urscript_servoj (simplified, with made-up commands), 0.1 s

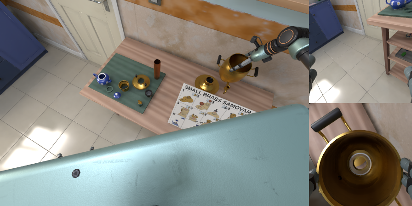R joints -1 66 82 77 -67 54, 486 -573 291, 34 12 -93, 43 -90 4, 116, tips 0 -69 146, 12 65 147, -12 65 147. L joints -50 15 92 45 26 49, 251 372 104, 88 21 -42, 8 -95 -30, 126, tips 0 75 145, 12 -74 147, -12 -74 147. Torso joints 888. Base. Camera 110 -16 867, 40 -9 -91, -22 -98 0
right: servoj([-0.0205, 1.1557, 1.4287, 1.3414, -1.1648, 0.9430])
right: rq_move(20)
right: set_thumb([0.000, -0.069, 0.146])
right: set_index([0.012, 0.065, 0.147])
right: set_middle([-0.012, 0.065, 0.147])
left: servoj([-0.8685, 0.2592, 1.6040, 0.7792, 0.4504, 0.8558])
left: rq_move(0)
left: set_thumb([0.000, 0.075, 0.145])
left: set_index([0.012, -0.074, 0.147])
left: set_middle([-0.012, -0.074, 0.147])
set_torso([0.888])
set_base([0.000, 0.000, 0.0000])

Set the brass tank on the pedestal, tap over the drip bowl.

right: servoj([0.0280, 1.1357, 1.3100, 1.3754, -1.1986, 0.7389])
right: rq_move(50)
right: set_thumb([0.000, -0.038, 0.150])
right: set_index([0.012, 0.039, 0.150])
right: set_middle([-0.012, 0.040, 0.150])
left: servoj([-0.8678, 0.2607, 1.6004, 0.7752, 0.4528, 0.8624])
set_base([0.000, 0.000, 0.0001])
